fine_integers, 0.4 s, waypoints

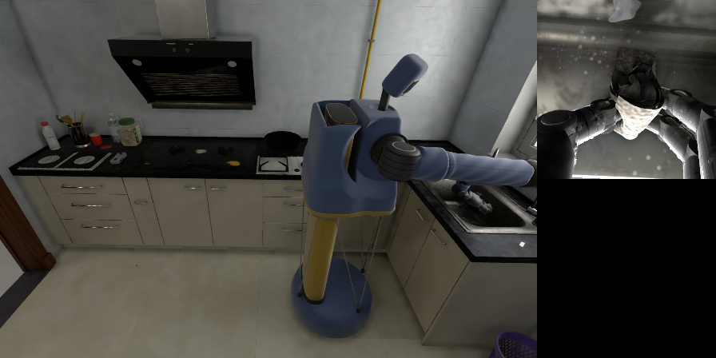R 904 180 744, 84 4 -54, -5 100 0, 14, tips 0 -8 174, 15 30 176, -15 26 177. Base. Camera -406 -1184 1754, -3 85 -53, 100 4 1
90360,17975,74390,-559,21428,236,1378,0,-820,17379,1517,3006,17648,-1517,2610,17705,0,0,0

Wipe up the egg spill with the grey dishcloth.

91548,17789,74372,-382,21383,138,29,0,1189,16321,1517,1555,17278,-1517,532,17067,-1,-1,0
